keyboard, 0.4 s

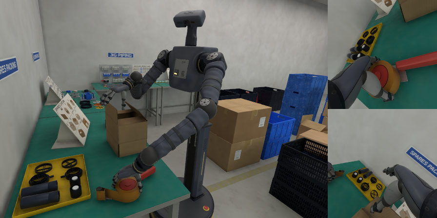R -253 296 948, -23 92 -32, -62 -39 -68, 96, tips 15 -15 121, 21 107 124, 4 109 124, -12 110 121, -28 107 100. L -127 589 684, 0 100 0, 92 0 -38, 96, tips 16 9 123, 21 -106 123, 4 -106 125, -13 -104 122, -28 -102 104. Base. Camera 625, 1 30 95, 100 -5 0

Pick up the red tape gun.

L> x9 thumb -3 0 -1 index 0 1 0 ring 1 -1 0
